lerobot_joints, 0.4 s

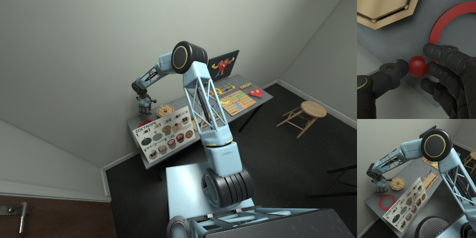R joints -8 56 33 87 -38 49 -102, 728 362 112, 1 0 -100, -92 40 -1, 25, tips 0 -23 176, 30 17 176, 0 25 178, -30 17 176. Torso joints 555. Camera 13 193 917, 59 -8 -81, -14 -99 0
{"j1.pos": -7.6, "j2.pos": 55.6, "j3.pos": 32.9, "j4.pos": 86.8, "j5.pos": -37.5, "j6.pos": 48.5, "j7.pos": -102.2, "grip.pos": 16, "thumb_x.pos": 0.0, "thumb_y.pos": -23.4, "thumb_z.pos": 175.5, "index_x.pos": 30.3, "index_y.pos": 17.5, "index_z.pos": 176.3, "middle_x.pos": 0.0, "middle_y.pos": 24.6, "middle_z.pos": 178.4, "ring_x.pos": -30.3, "ring_y.pos": 17.4, "ring_z.pos": 176.3, "t1.pos": 554.7}

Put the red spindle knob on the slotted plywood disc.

{"j1.pos": 1.5, "j2.pos": 53.7, "j3.pos": 38.2, "j4.pos": 91.1, "j5.pos": -41.0, "j6.pos": 50.0, "j7.pos": -124.7, "grip.pos": 6, "thumb_x.pos": 0.0, "thumb_y.pos": -12.9, "thumb_z.pos": 172.3, "index_x.pos": 30.3, "index_y.pos": 14.5, "index_z.pos": 175.7, "middle_x.pos": 0.0, "middle_y.pos": 12.7, "middle_z.pos": 174.6, "ring_x.pos": -30.3, "ring_y.pos": 14.4, "ring_z.pos": 175.7, "t1.pos": 554.3}
